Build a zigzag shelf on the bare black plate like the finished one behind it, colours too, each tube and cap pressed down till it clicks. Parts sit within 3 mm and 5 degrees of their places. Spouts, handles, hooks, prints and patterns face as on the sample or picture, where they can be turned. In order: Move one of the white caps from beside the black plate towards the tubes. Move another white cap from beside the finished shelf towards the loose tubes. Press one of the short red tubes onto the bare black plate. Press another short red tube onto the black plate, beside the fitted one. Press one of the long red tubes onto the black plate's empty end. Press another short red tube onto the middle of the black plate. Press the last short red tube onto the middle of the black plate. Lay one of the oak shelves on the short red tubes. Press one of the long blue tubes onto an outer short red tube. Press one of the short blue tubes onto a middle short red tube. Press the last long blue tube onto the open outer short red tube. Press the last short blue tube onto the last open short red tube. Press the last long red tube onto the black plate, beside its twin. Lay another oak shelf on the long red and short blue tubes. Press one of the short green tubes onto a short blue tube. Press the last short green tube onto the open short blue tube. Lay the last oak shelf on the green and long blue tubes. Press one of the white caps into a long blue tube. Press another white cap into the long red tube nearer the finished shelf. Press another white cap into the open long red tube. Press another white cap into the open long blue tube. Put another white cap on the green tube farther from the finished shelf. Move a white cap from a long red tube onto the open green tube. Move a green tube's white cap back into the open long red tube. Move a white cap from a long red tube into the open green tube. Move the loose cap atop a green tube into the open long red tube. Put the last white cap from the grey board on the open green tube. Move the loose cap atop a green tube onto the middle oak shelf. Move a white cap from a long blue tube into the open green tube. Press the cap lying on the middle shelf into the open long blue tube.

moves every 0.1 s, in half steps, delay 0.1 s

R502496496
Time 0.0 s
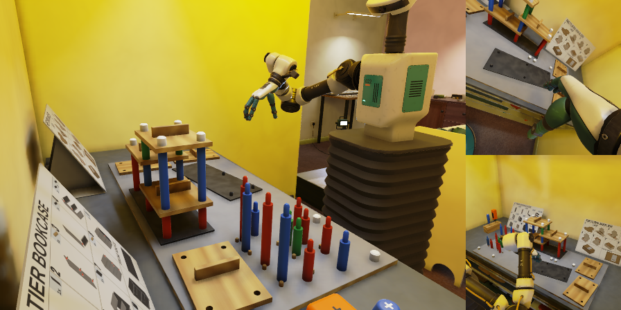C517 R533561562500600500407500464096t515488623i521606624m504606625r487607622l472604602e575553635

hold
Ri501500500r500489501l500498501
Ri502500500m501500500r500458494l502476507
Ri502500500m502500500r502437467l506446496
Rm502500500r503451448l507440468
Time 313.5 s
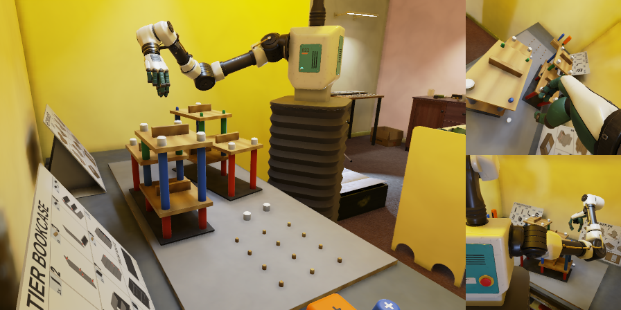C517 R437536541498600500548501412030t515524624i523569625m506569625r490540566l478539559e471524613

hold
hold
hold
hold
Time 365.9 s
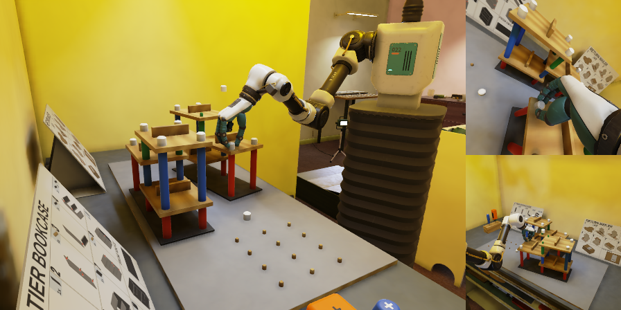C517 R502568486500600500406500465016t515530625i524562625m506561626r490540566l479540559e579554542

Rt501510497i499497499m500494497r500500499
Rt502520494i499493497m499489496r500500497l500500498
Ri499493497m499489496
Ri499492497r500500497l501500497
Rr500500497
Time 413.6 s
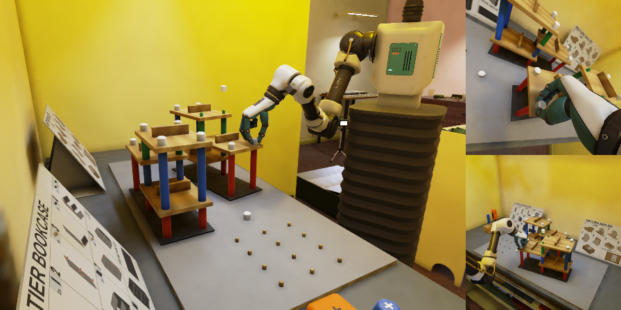C517 R521569501500600500401500484011t515533624i524559626m505560625r490540560l479540554e592566551

Rt502524490i498488495m500490495l500501498
hold
Rt501518494i498491497m500493497
R502494501t500506498i499497499m500497499
R503496499t500499500i500501500m500501500r500500501l500499501
Rt500497500i500503500m500503500
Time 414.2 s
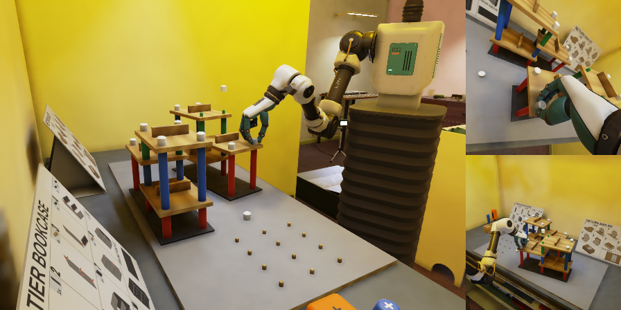C517 R521569501500600500401500484013t515532624i524559626m506561625r490541557l479541552e592566551

Rt500496500i500505500m500505500
R502496501t500492500i500511500m500510500r500500502l500499503
R502496501t500494500i500508500m500506500l500499504
R503488499t500497500r499501504l500500502
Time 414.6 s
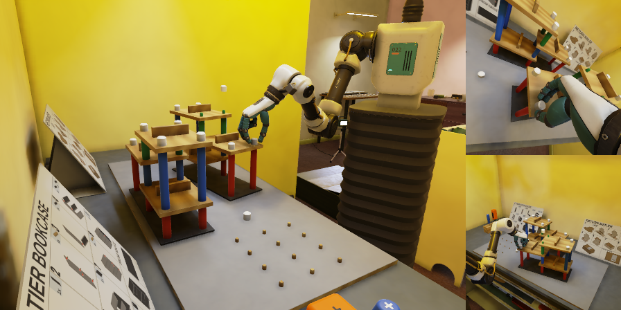C517 R521568501500600500401500484028t515525624i524568626m506569625r491541559l478539554e592565551

R503478499r499500504l501500502
R501466498500502500500t500501500l501500502
R495460493500506500500i500499500r500500502l501499502
R483464484500514500500r500500502l500500502
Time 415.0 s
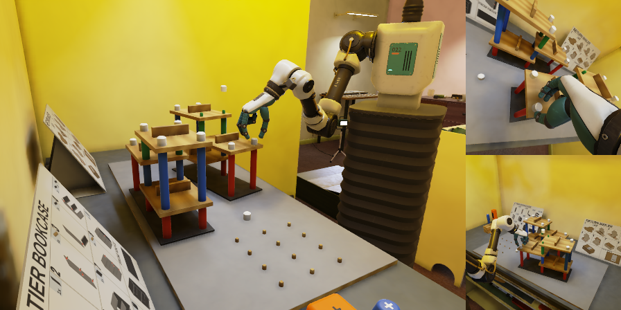C517 R520564501500600500401500486030t515524624i524570626m506570625r490541564l479539557e591564549

R472476476500522500500
R463486467500530500500
R457492462500532500500r500499501
R455496461502534501500
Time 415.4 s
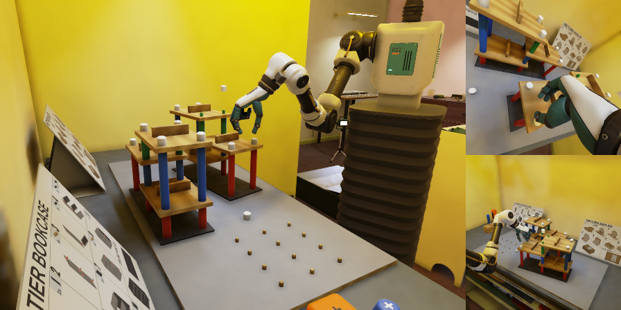C517 R513560495500600500400500503030t515524624i524569626m506570625r490541565l478539559e586558540

R458498464501534503500
R467500469499530502500
R475502475499524502500
R486504484499516502500
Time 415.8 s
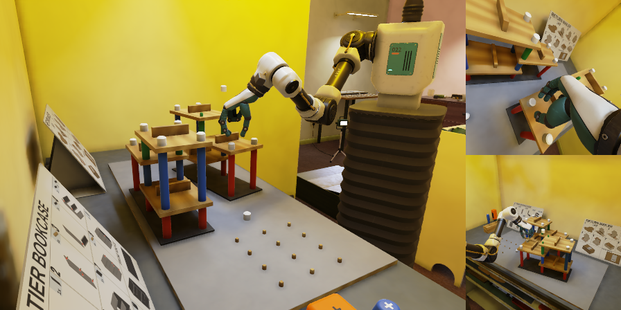C517 R504560487500600500404500526030t515524624i524569626m506570625r490540566l478539559e582548530

R494504490500510500500
R499502497500506500500
hold
R503496499
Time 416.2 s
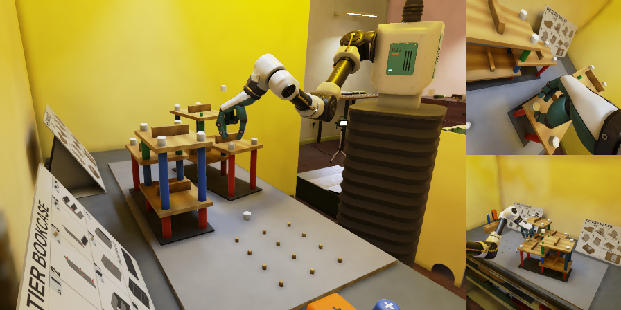C517 R503562486500600500406500533030t515524624i524569626m506570625r490540566l478539559e581545527

hold
hold
R504504502
R504510502
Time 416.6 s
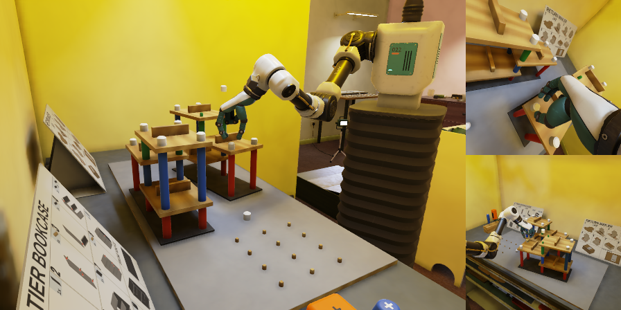C517 R502562485500600500406500533030t515524624i524569626m506570625r490540566l478539559e581545527

R502514501
R502514501
R504516502
R504518502
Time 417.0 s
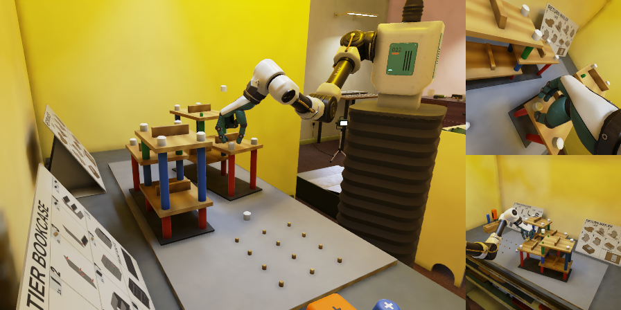C517 R502565485500600500406500533030t515524624i524569626m506570625r490540566l478539559e581546528

R504516500
R503512499
hold
hold
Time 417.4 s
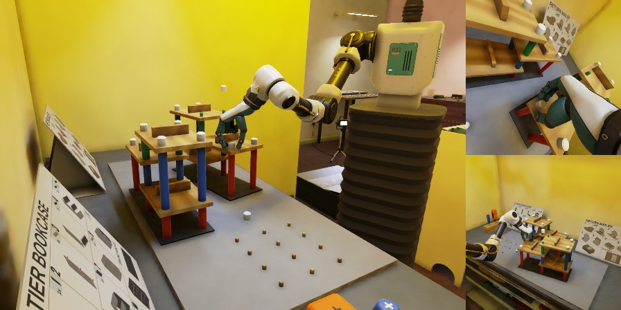C517 R502569485500600500406500533030t515524624i524569626m506570625r490540566l478539559e582547529

R504496502
R504498502t500505500i500494500m501496500
hold
Rt500505500i500494500m500496500
Rt500505500i499494500m500495500
